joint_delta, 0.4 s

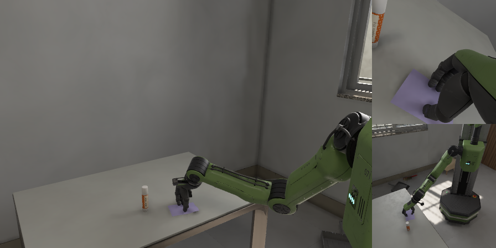R joints 21 31 84 -84 54, 547 -456 485, 1 1 -100, 50 -86 0, 32, tips 15 25 124, 24 71 125, 6 72 125, -10 41 61. Torso joints 346. Camera 351 538 1101, 18 -94 -27, -98 -19 1

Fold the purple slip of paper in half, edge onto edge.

R495503510498504506t500495501i500504501m500503500r500499505
